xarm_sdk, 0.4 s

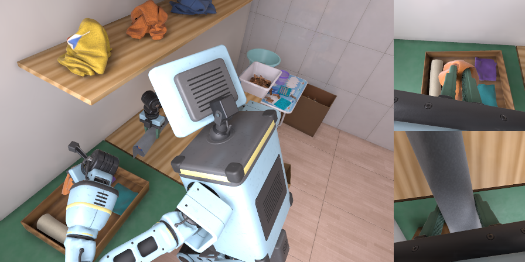R 499 -119 185, -1 0 -100, -100 -9 1, 50. L 491 315 357, 71 0 -70, -12 -98 -13, 11. Base. Camera -93 634 1149, 31 -65 -69, -85 -51 10
right.set_servo_cartesian([499.4, -119.2, 184.7, 179.6, 0.1, -85.1])
right.set_gripper_position(385)
left.set_servo_cartesian([490.9, 314.6, 356.8, -169.5, -44.6, -14.5])
left.set_gripper_position(87)
base.move(0.0, 0.0, 0.0)

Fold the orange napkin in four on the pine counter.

right.set_servo_cartesian([499.3, -119.4, 185.3, 179.6, 0.1, -85.0])
right.set_gripper_position(341)
left.set_servo_cartesian([490.8, 314.6, 356.9, -169.4, -44.6, -14.5])
left.set_gripper_position(48)
base.move(0.1, 2.0, 0.0)
